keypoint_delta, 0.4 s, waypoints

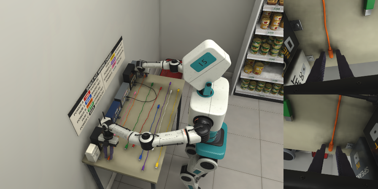R -59 1409 1608, 13 87 48, -95 -3 30, 29. L -319 1410 771, -11 93 -35, 96 0 -29, 29. Base. Camera 1431, -5 72 69, 100 6 0

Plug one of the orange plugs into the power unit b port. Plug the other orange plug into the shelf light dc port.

R500504500471500509527501491 L500505500472499509528500492 B500500500
